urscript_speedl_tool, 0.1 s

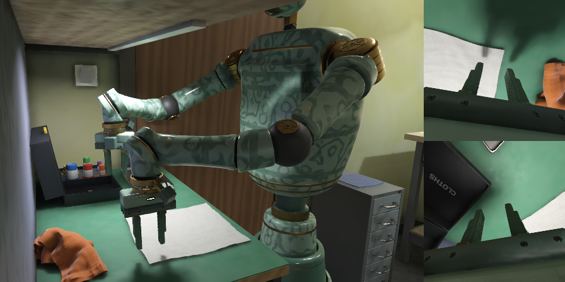R -288 298 986, 4 100 0, 100 -4 -9, 39. L -127 361 670, 3 100 2, -90 4 -43, 40. Base. Camera 404, 1 19 98, 100 -3 0

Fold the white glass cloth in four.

speedl(in_tool([-0.153, 0.079, 0.009, 0.01, 0.06, -0.65]), a=5) # right
rq_move(165) # right
speedl(in_tool([0.000, 0.000, 0.000, 0.00, 0.00, 0.00]), a=5) # left
rq_move(162) # left
set_base([0.000, 0.000, 0.00])
